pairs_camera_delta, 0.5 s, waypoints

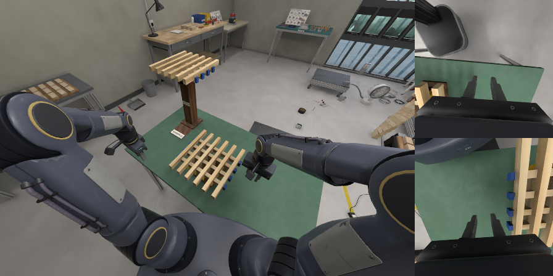R 194 166 599, 0 65 76, -81 -44 37, 30. L -319 87 669, 0 65 76, -82 -44 38, 30. Base. Camera 771, 0 -65 -76

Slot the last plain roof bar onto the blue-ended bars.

R: position x=+50 y=+21 z=-15 rotation rx=-0.1 ry=+0.0 rz=-0.2 | L: position x=+1 y=+0 z=+0 rotation rx=+0.1 ry=+0.3 rz=+0.5 | base forward=+0 left=+0 turn_left=+0.0
